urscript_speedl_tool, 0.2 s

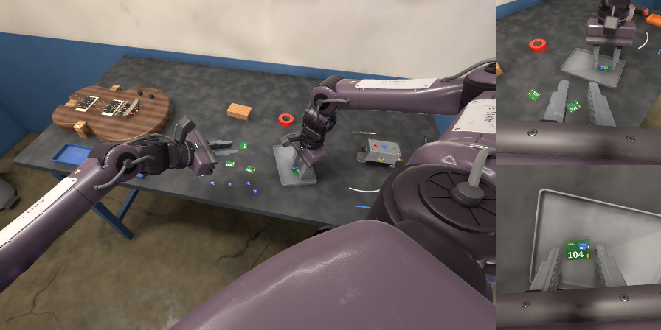R 168 621 464, -11 99 -4, -39 0 92, 41. L -48 476 420, 77 42 48, 48 10 -87, 23. Camera 1491, 0 79 61, 100 0 0

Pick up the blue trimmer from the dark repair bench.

speedl(in_tool([0.014, 0.001, -0.067, -0.03, -0.01, 0.00]), a=5) # right
rq_move(202) # right
speedl(in_tool([-0.003, -0.001, -0.037, 0.01, 0.10, 0.15]), a=5) # left
rq_move(202) # left
